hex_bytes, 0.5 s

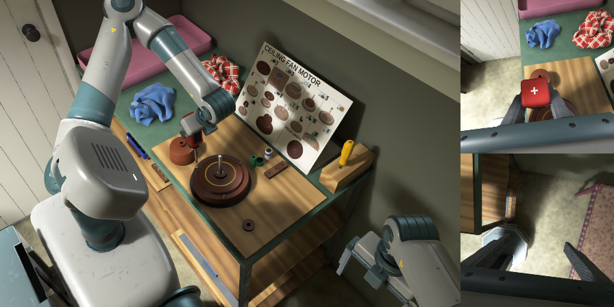R 298 830 302, 0 100 0, 62 0 -79, 128. L -122 852 811, -35 82 46, 79 0 61, 42. Base. Camera 1075, 0 76 64, 100 0 0

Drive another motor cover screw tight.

8008008008008008000007A07F887C800800800C03800800800
